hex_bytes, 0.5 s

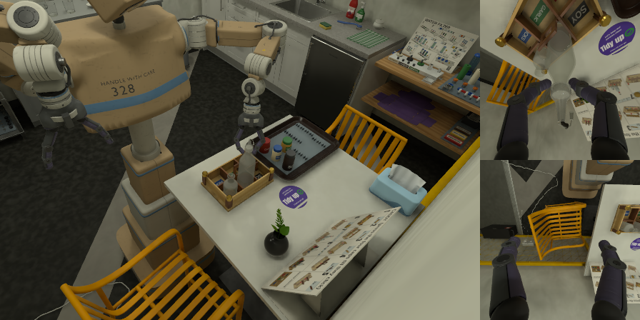R -363 541 530, 0 100 0, 77 0 64, 126, tips 0 -74 146, 0 74 147. L 82 773 799, 0 93 -37, 100 0 -1, 27, tips 0 22 146, 0 -22 146. Base. Camera 1947, 5 72 69, 100 -6 0

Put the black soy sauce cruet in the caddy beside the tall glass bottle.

8008008008008008000008008008008008008007FF7FB7FE8008008008C98008AA804800764800800800800
